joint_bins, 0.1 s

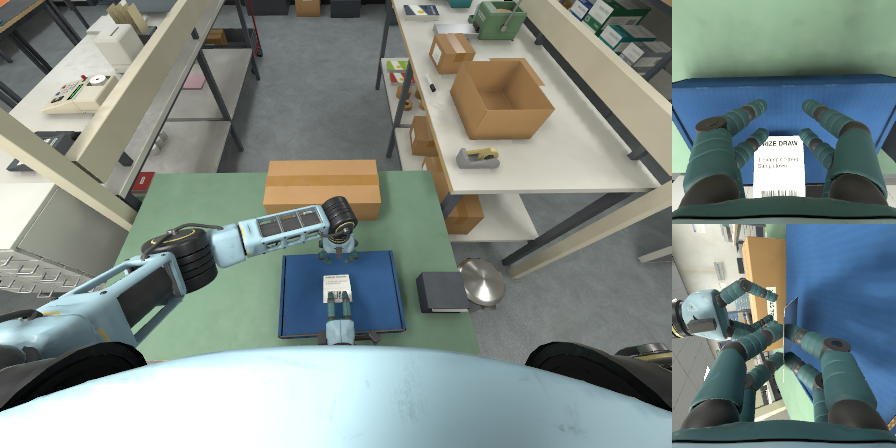R joints -11 17 -78 90 -80 -72 -76, 274 -5 135, 93 5 -37, -37 -2 -93, 0, tips 18 -6 130, 19 6 130, -19 6 131, -19 -5 131. L joints 45 10 -82 76 -133 79 -22, 404 -7 118, 0 0 -100, 2 -100 0, 36, tips 19 27 131, 19 -26 131, -19 -26 131, -19 26 131. Torso joints 920. Base. Head 0 60. Camera 119 0 803, 50 0 -87, 0 -100 0

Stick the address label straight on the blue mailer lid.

129 128 130 128 130 129 127 0 128 128 128 128 128 128 128 128 128 128 128 128 128 128 128 129 128 129 128 81 128 128 128 128 128 128 128 128 128 128 128 128 128 128 128 128 128 128
